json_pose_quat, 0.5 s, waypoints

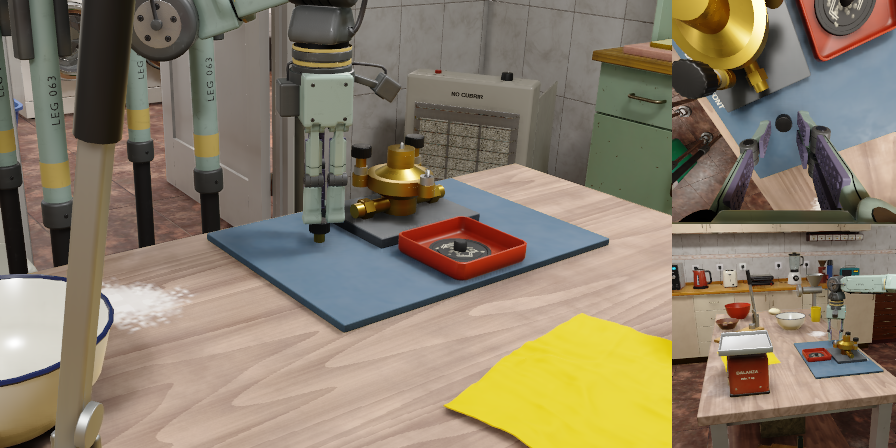R 669 -67 58, 0 0 -100, 87 -49 0, 33. Camera 1341 -631 371, -70 61 -36, 65 76 2
{"arm": {"position": [0.669, -0.067, 0.058], "rotation": [0.002, 0.862, 0.506, 0.000], "gripper": 0.033}}

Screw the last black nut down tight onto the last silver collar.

{"arm": {"position": [0.669, -0.067, 0.044], "rotation": [0.003, 0.863, 0.504, 0.000], "gripper": 0.017}}
